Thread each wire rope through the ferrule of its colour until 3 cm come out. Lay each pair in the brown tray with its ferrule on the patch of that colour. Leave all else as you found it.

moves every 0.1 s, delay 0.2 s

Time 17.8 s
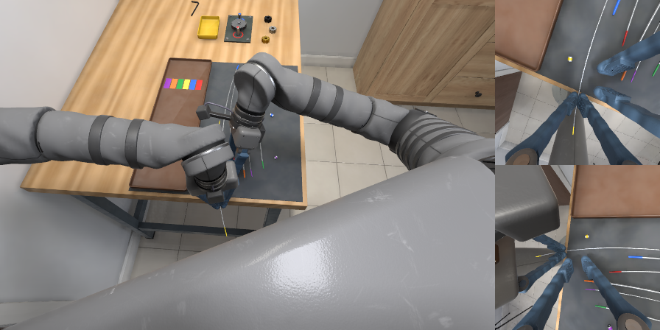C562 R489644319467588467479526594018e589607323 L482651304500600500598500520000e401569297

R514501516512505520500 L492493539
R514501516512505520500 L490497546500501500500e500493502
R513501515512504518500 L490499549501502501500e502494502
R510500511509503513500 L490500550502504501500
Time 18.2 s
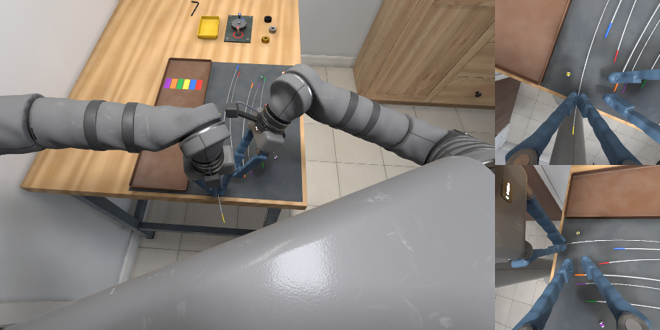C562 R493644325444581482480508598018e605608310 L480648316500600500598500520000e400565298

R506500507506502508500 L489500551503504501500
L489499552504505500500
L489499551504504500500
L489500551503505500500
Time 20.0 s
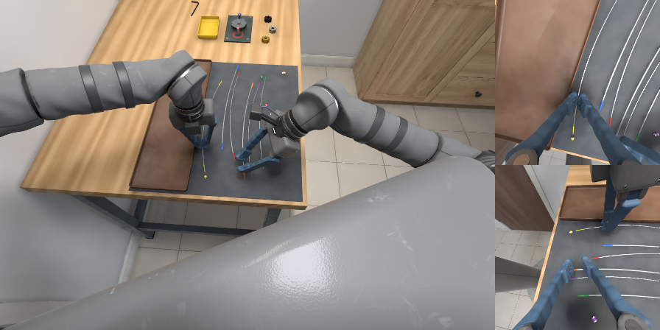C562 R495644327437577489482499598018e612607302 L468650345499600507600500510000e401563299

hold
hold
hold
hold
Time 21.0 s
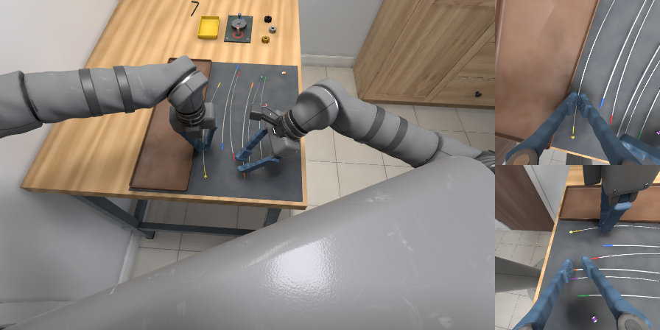C562 R495644327437577489482499598018e612607302 L469651344499600507600500510000e400563298

L501501493
L501501491
L502501488
L503501486
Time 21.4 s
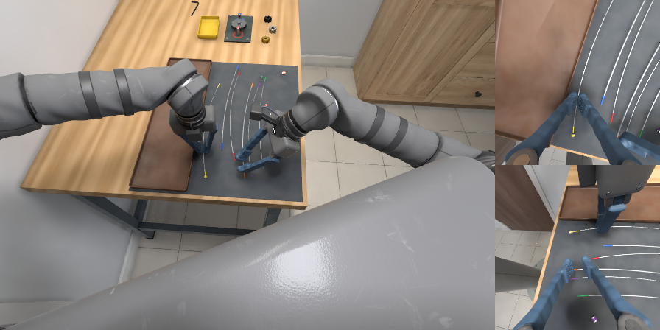C562 R495644327437577489482499598018e612607302 L469651342499600508600500510000e399563298

L503500484
L503500484
L503500485501500500500
L503500486
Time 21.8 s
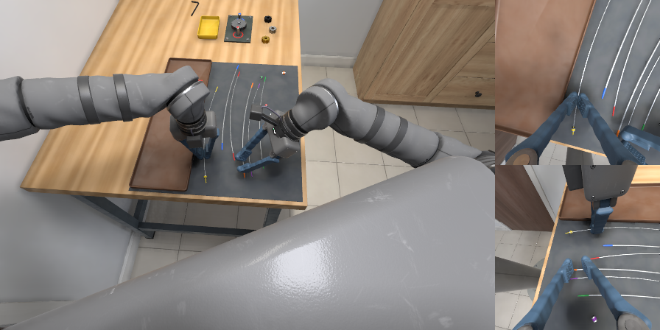C562 R495644327437577489482499598018e612607302 L470651337499600508600500510000e398563297

L502500488
L502500491501500500500
hold
hold
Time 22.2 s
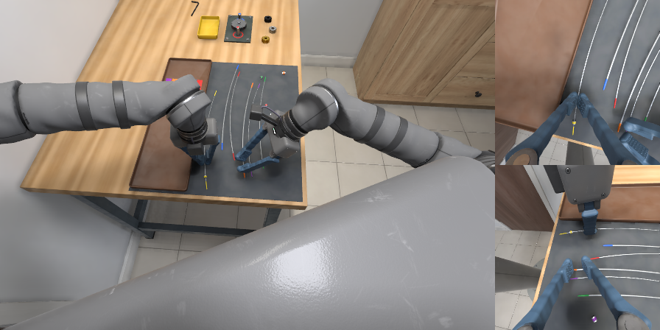C562 R495644327437577489482499598018e612607302 L471651333499600509600500510000e397563297

hold
hold
R501500502500500500497 L500496500495500500500
R502500504 L500490500490500499500
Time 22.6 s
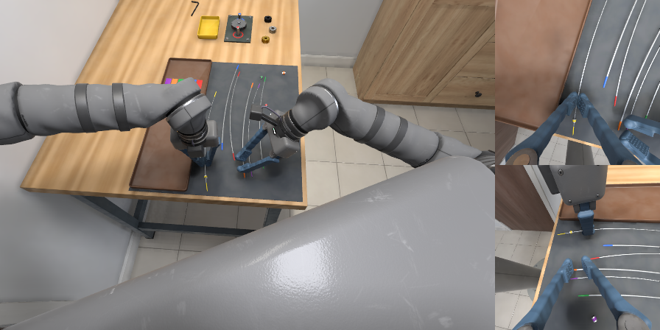C562 R495644327437577489482499598018e612607302 L471651333499600509600500510000e397563297

R503500506 L502477502486500498500
R503500507 L505465505485500498500e510482508
R504500509 L510453509489500499500e514475511
R505500511 L514446513493500499500
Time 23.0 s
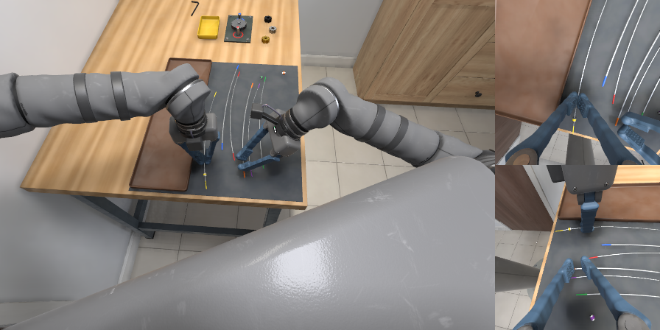C562 R496644329437577489482499598015e613607302 L471646333500600498600500510000e399560298

R506499513e501499501 L517442517
R507499514 L518441518498500500500
R508499515500500501500 L519441519
R508499517 L518442519
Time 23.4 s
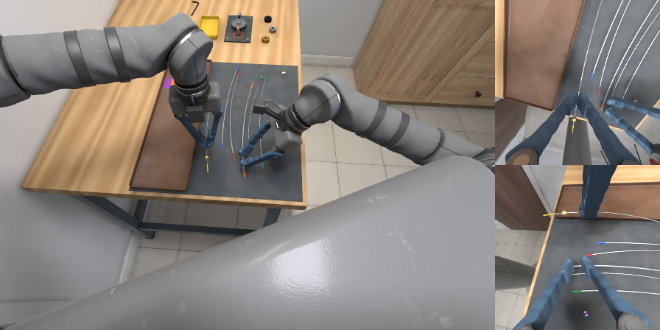C562 R498644333437577489482499598015e613606302 L476626339501600492600500510000e404550302

R509499517 L516449517
R508499518 L513458514500499500500
R509500518 L508473509500492500500
R508499518500500501500 L504485506500484500500
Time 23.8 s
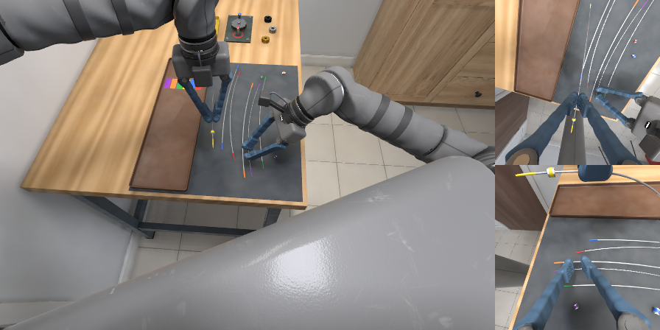C562 R500644337436576489482499598015e614605303 L481612343501600491600500510000e410540304

R509500518 L500494504500477500500e497506499
R508499518 L498498504500474500500
R509500518 L495500505500473500500
R509499518500500501500 L494501506500473500500
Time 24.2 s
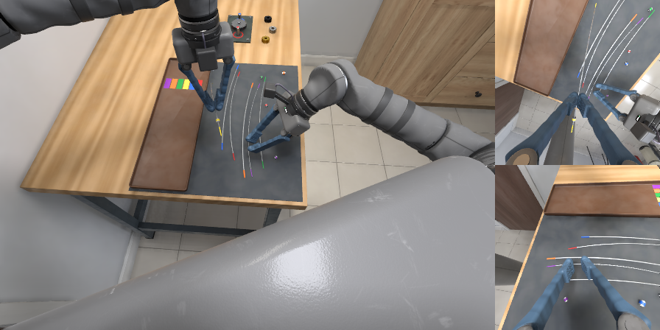C562 R503644343435576489482499598015e614603304 L482608345502600491596500529000e411539304

R509499517 L492501508500473500500
R509499518 L492500509500473500500
R508499517 L490500510501473500500
R508500518 L490500511501473500500
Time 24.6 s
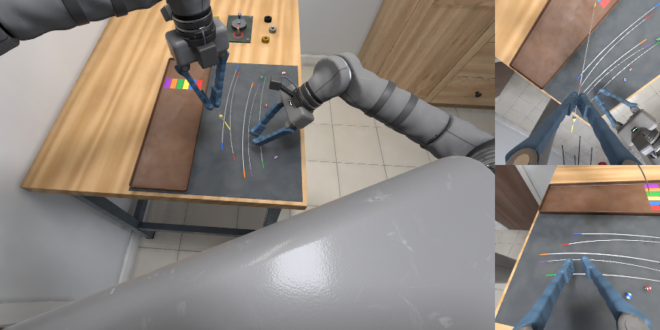C562 R506643349435575489482499598015e615602306 L479608348505600493581500559000e409541303

R508500517499500501500 L489501512500474500500
R509499518 L488501513500474500500
R509499518 L487501514500473500500
R509499518 L486500515500473500500e494509498
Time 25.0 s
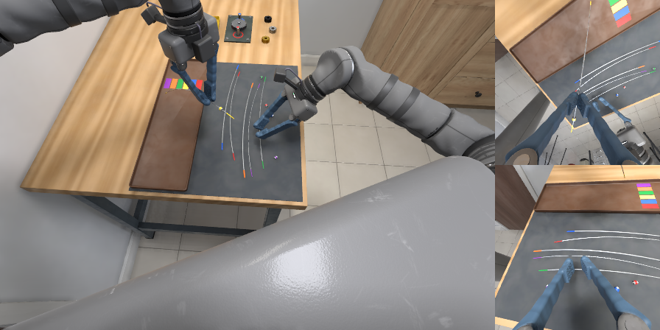C562 R508643354434575488482499598015e614601308 L476609351507600494564500577000e406543303

R508499518 L486500515500473500500
R508499518 L485500516500473500500
R509500518500500501500 L485501516501473500500
R509500518 L484500516501473500500
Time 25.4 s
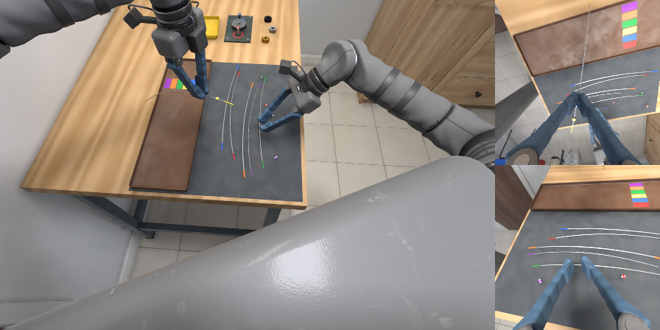C562 R511643360434574488482500598015e614600309 L471609356508600497536500593000e405546302

R509500518 L484501516500473500500
R508499518 L484501517500473500500
R508499517 L484501517500473500500
R509499518500499501500 L484501517500473500500
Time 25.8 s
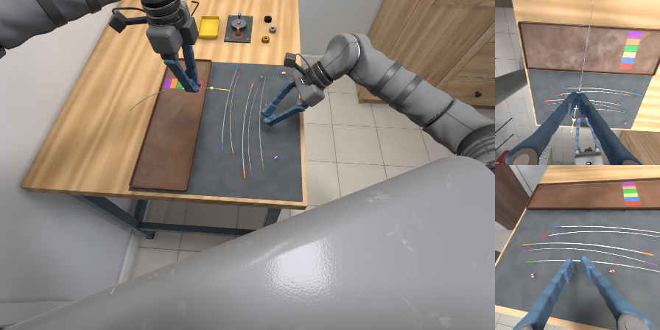C562 R514643365433574488482500598015e613599311 L467609361509600499511500599000e403547301

R509500517 L484500517500473501500
R509499518 L484500517500473501500
R508499518 L485500517501473501500
R508499518 L485500516501474500500e500507500
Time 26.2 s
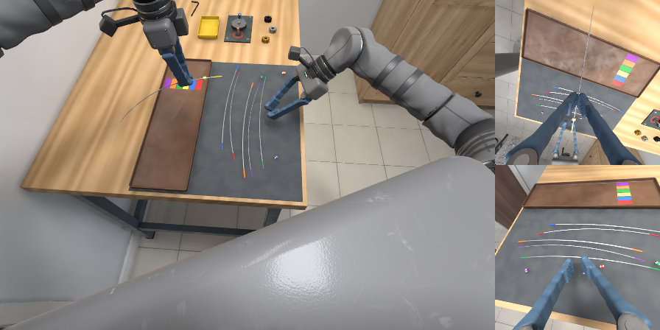C562 R516643371433573487481499598015e612598314 L462609366508600501482500598000e403548301

R508499518 L485501516501474500500
R509500517500500501500 L485501515500473500500
R509500517e494501505 L486501515500473500500
R508500516 L487501514500473500500
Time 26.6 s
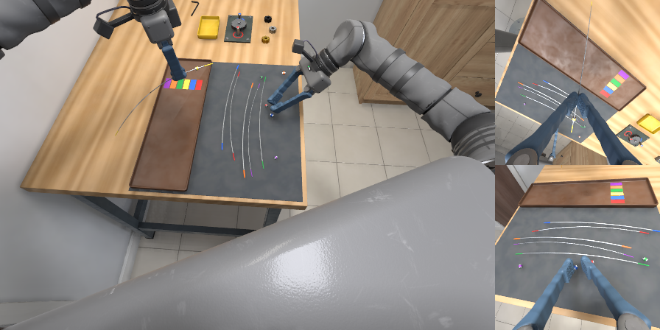C562 R519642377432573487481499598015e611597316 L457609371508600504451500587000e403550301

R507499515 L487500514501473500500
R506499513 L488500513501473500500
R506499512 L489500512501473500500
R505500510 L490500510500473500500
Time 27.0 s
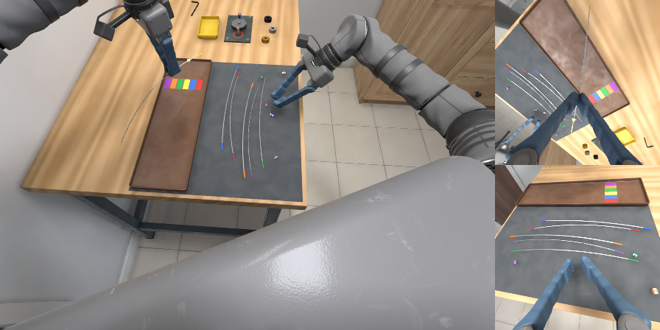C562 R521642381432572487481499598015e609597318 L453609375506600506431500572000e403551301

R504500508 L491500509500473500500
R503500506 L492500508500474501500
R502500504 L494500506500481501500
hold
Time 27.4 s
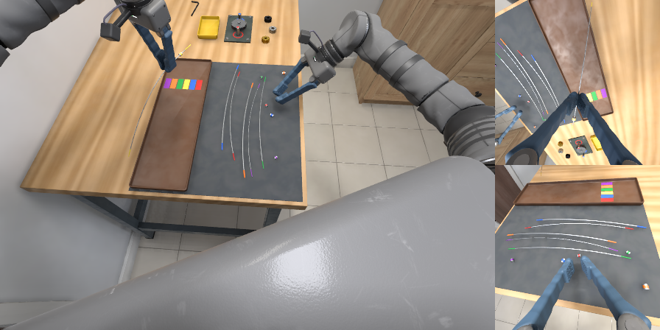C562 R523642384432572487481500598015e608596319 L450609378504600508411500546000e404551302

hold
L500500500
hold
hold
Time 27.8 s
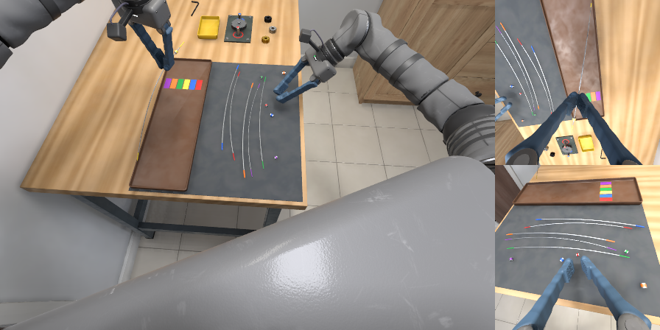C562 R523642384432572487481499598015e608596320 L450609379503600508409500541000e405551302

hold
hold
hold
hold
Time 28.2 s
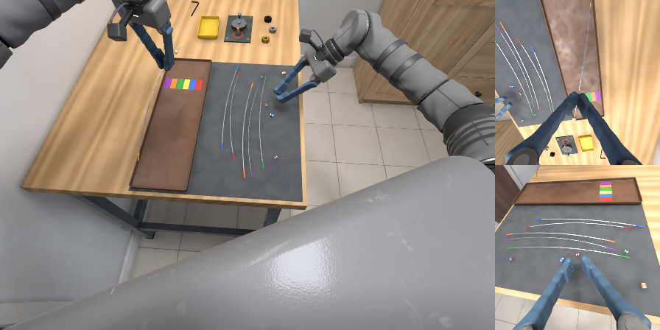C562 R523642384432572487481499598015e608596320 L450609379503600508409499541000e405551302

hold
hold
hold
hold
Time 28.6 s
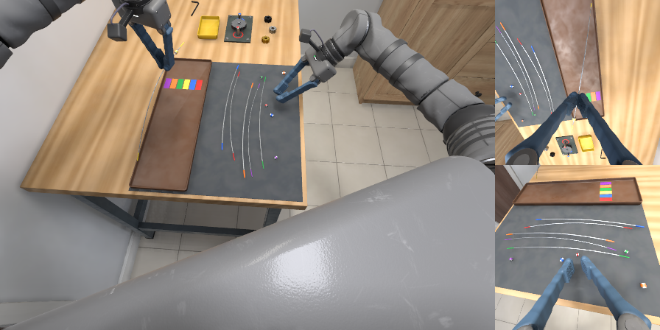C562 R523642384432572487481499598015e608596320 L450609379503600508409499541000e405551302

hold
hold
hold
hold
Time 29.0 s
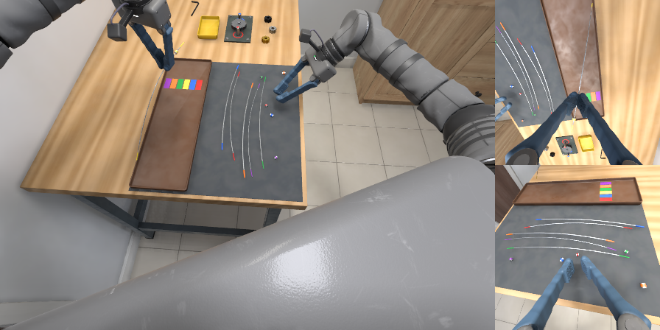C562 R523642384432572487481499598015e608596320 L450609379503600508409499541000e405551302

hold
hold
hold
hold
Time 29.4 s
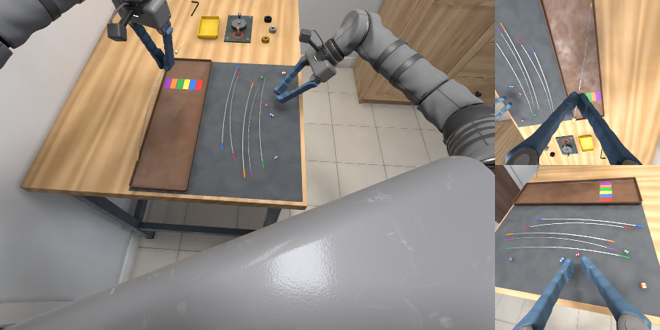C562 R523642384432572487481499598015e608596320 L450609379503600508409499541000e405551302

hold
hold
hold
hold
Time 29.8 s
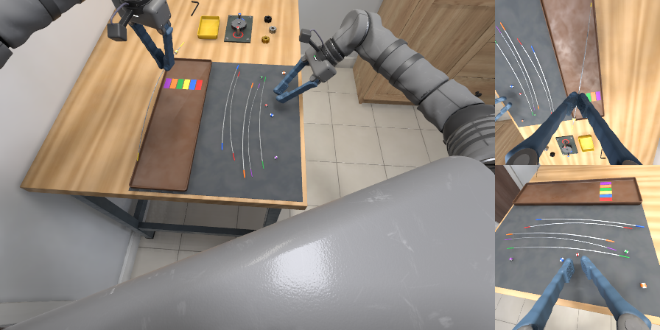C562 R523642384432572487481499598015e608596320 L450609379503600508409499541000e405551302

hold
hold
hold
hold
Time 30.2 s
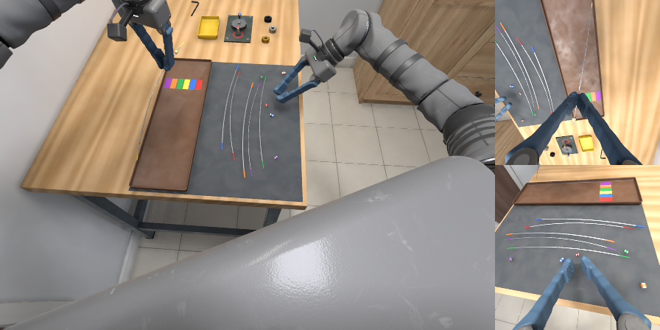C562 R523642384432572487481499598015e608596320 L450609379503600508409499541000e405551302

hold
hold
hold
hold
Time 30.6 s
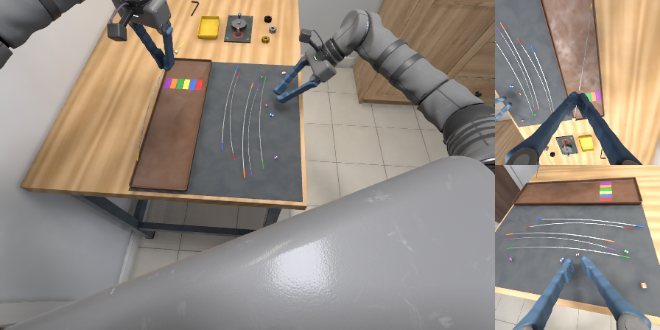C562 R523642384432572487481499598015e608596320 L450609379503600508409499541000e405551302

hold
hold
hold
hold
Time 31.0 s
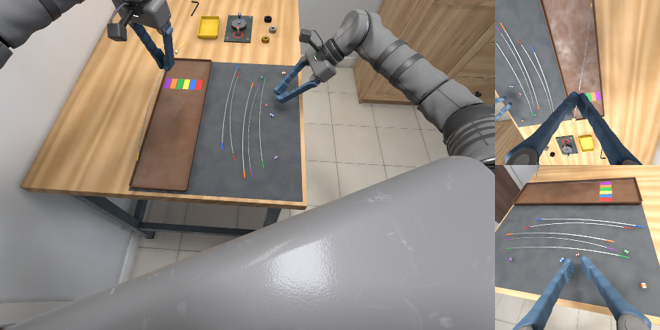C562 R523642384432572487481499598015e608596320 L450609379503600508409499541000e405551302

hold
hold
hold
hold
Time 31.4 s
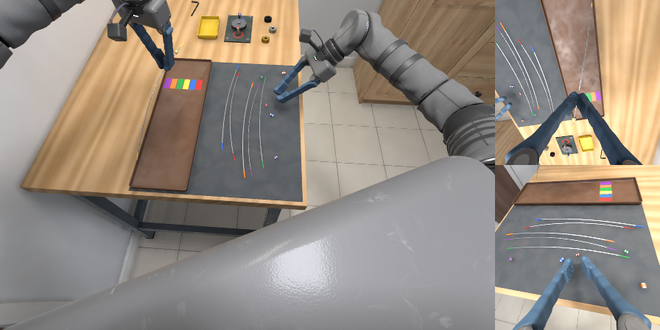C562 R523642384432572487481499598015e608596320 L450609379503600508409499541000e405551302

hold
hold
hold
hold
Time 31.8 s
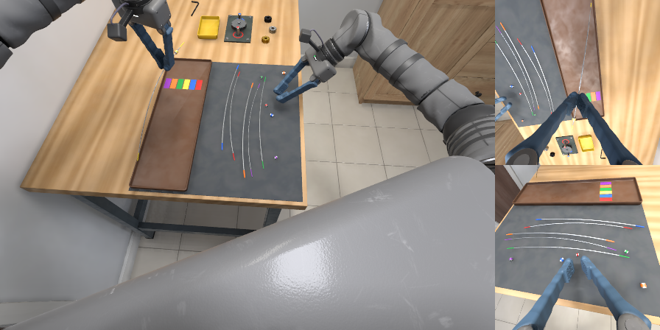C562 R523642384432572487481499598015e608596320 L450609379503600508409499541000e405551302

hold
hold
hold
hold
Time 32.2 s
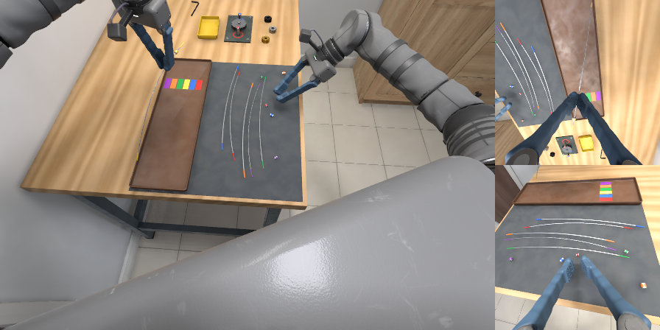C562 R523642384432572487481499598015e608596320 L450609379503600508409499541000e405551302

hold
R499500500 L499500502500492499500
R498501500 L497500503500484499500
R496501499 L497501503500477499500e503506501
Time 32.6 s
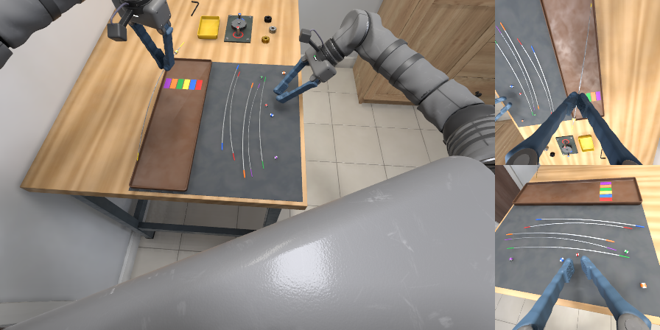C562 R523642384432572487481499598015e608596320 L449609379503600508407500538000e405551302

R495502499 L498502503500476500500e504508501
R494502499 L499512502500481500500
R493502499 L499523502501488500500
R492502499 L500536510501492500500
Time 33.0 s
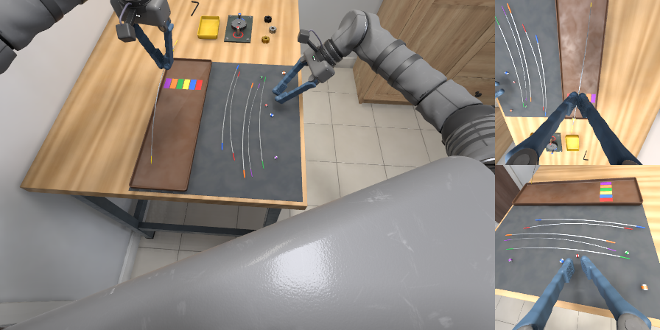C562 R522643384432572487481499598015e607596320 L449610380502600509401500517000e406554302

R492503498500499501500 L502546519502493500500
R491503498 L504551526502493500500
R491504498 L504554526502492500500
R489503498 L503552523503492500500
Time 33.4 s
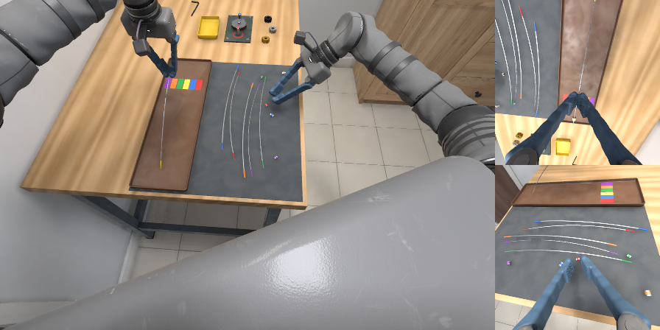C562 R519644384432572487480499598015e606597320 L449623384501600510400500509000e411561304

R489504498 L502549519503493501500
R490504499500499500500 L501544514503494501500
R491504499 L501538510502495501500
R492504499 L501531507500495500500
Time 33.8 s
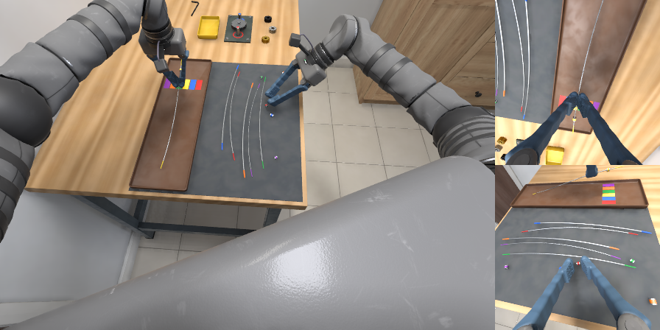C562 R516645383432572486479499598015e604598321 L450640391500599512400500500000e420568305

R493504499 L501526504
R494505499 L501519503
R495505499 L500514501500499500500
R496505499 L500509501
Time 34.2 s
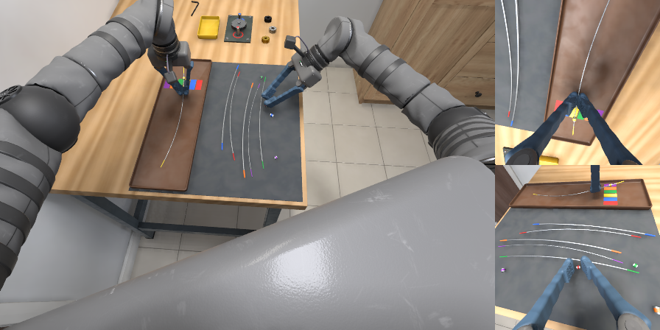C562 R513646383432572486479499598015e602599321 L450648393500599511400500496000e427572306

R497505499 L500506500
R498505499 L500504500499500500500
R499504499 L500503500
R500504500 L500503500
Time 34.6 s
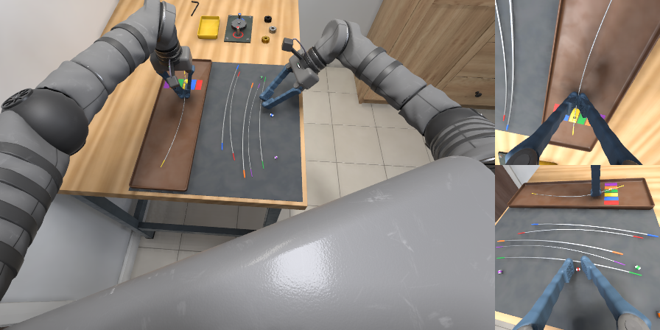C562 R512648382432572486479499598015e602600321 L450650393500599511400500496000e428573306

R500503500
R499503500
R499503500 L500501500499500500500
hold
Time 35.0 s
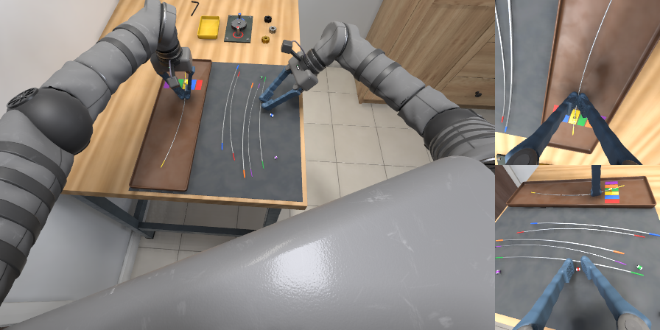C562 R512648382432572486479499598015e601600321 L450650393500599510400500496000e430573306

R500502500
R500502500
hold
hold
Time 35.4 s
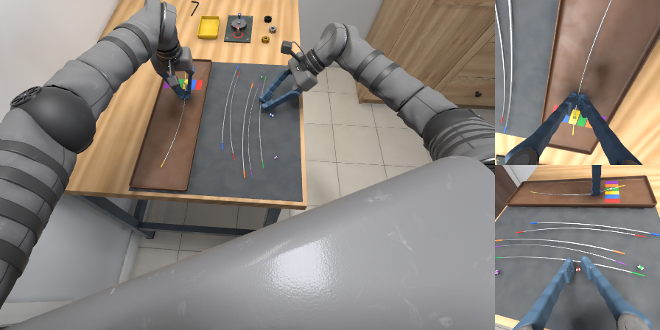C562 R512649382432572486479499598015e601601321 L450650393500600509400500496000e431572306

R500502500500500500492 L500501500500500500509
hold
hold
hold
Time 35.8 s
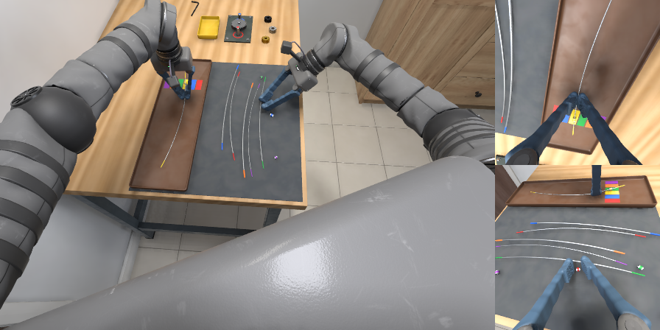C562 R512649382432572486479500598014e601601321 L450650393500600509400500496002e431572306

hold
hold
R500501500500500500497
R500501500500500500504
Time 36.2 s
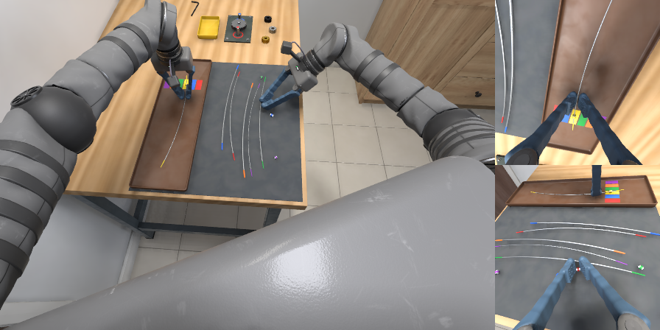C562 R512649382432572486479499598008e601601321 L450650393500600509400500496005e431572306

hold
hold
hold
hold
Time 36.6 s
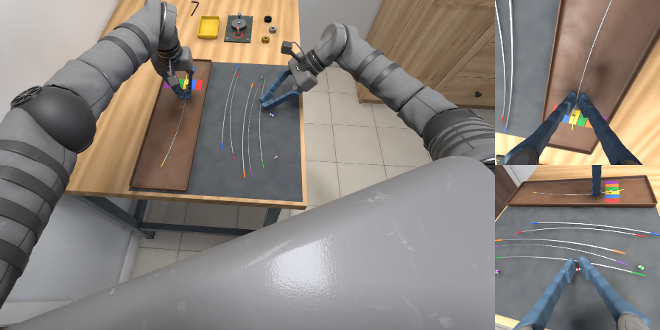C562 R512649382432572486479500598008e601601321 L450650393500600509400500496004e431572306

hold
R499496500 L500495500
R499491500 L500488500500501501500
R498483496 L500480500500510503500
R497478492 L499475499500521506500
R495478482 L499474497500531508500
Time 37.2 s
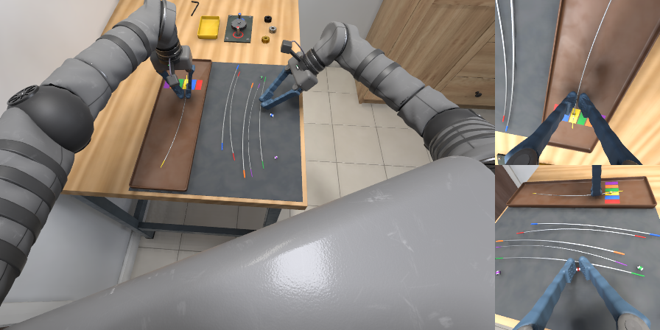C562 R512646382432572486479499598008e602600321 L450646392499600510400499501005e430571306

R492482474 L499474495500538510500
R489488467e511504487 L500476492500541511500e479488499
R488493464500499500500e510507485 L500477490500543512500
R487497462 L500479488500544512500
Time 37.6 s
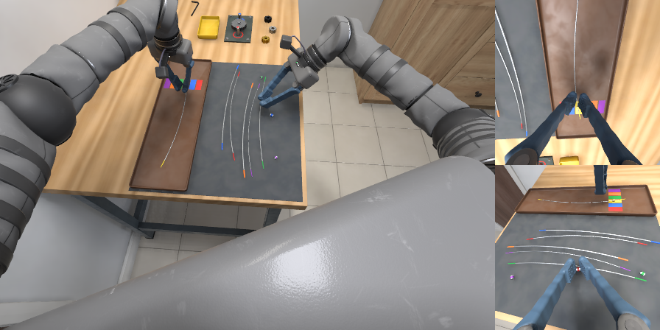C562 R510641376432572486479499598008e606599319 L450639391493599512406490534005e424566306

R488499462 L500480486500544512500
R488500461499499500500 L500482484499544512500
R487500461 L501484482499543512500
R487500461 L501486480499543512500
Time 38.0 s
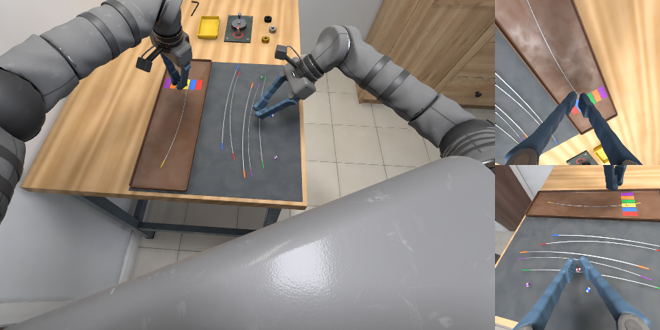C562 R506640362432572485478499598008e609601314 L450632387486597518439477576005e416562305

R487500462 L502488479499543512500
R488500461 L502489478499543512500e473485491
R488500462500499500500 L502490478499544512500
R488500461 L502491478499544512500
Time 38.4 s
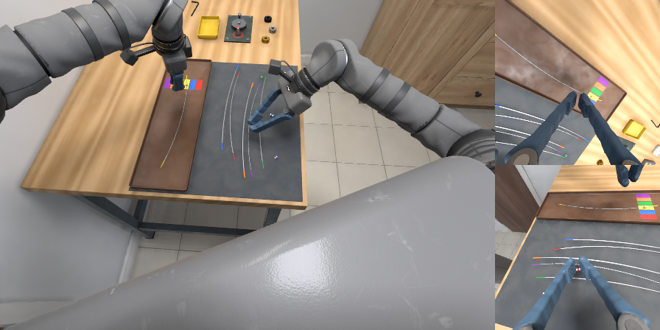C562 R502640350432572485478500598008e611603310 L451628381483595525483472594005e407556303

R487500461e502508487 L502492478499544512500
R487500462499499501500e501509486 L502493477499543511500
R487500461e500510487 L502493477499543511500
R488500462e500509488 L502494476499543511500
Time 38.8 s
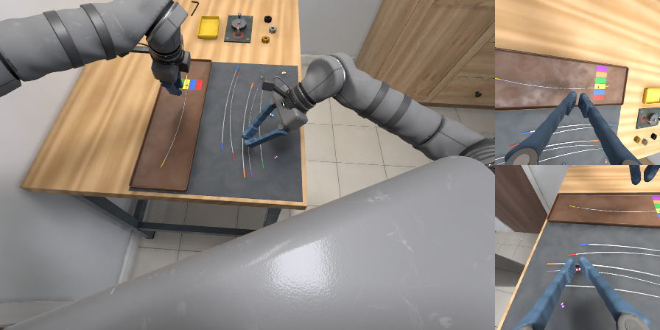C562 R498640338432572484477500597008e612605305 L451626374484593533532473591005e400551300

R488501462500499500500 L503494477500543512500
R488505463 L503495476500543512500
R488509466500499500500 L503496476500544512500
R491514472 L503497476499544512500
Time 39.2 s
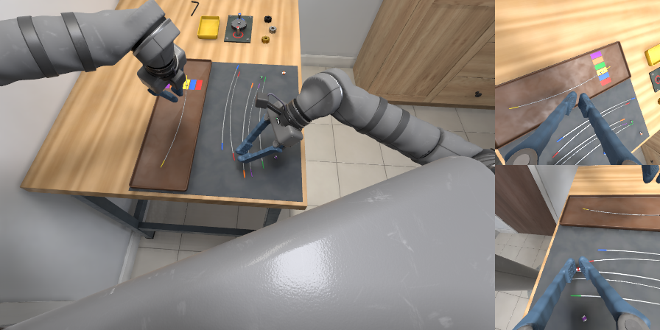C562 R494641327432572484477500597008e612608302 L452624367489591539572480566005e393546296

R494517481 L503498476499544512500
R497518489 L504499476499543512500e482488486
R498516495 L503500475500541511500
R499513498 L503502471500531508500
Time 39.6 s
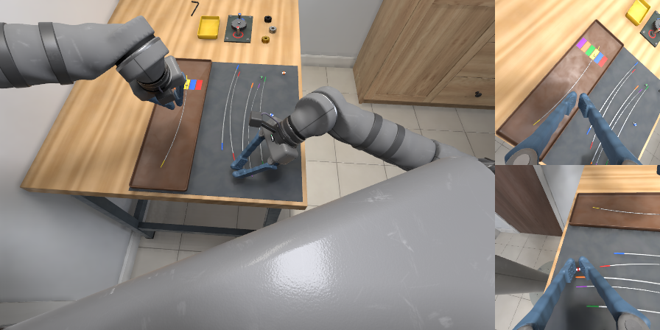C562 R492645321432572483476500597008e612610298 L453623360496591542595490531005e387541291

R500510499501500500510 L503503469
R500507500501500500508 L502503475
hold
R500502499
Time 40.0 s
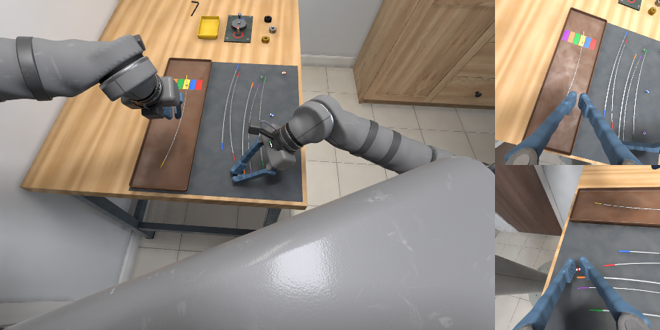C562 R492649321432572484476499597012e612611297 L454624351501590543600497505005e382539287

hold
L500500499
hold
hold
hold
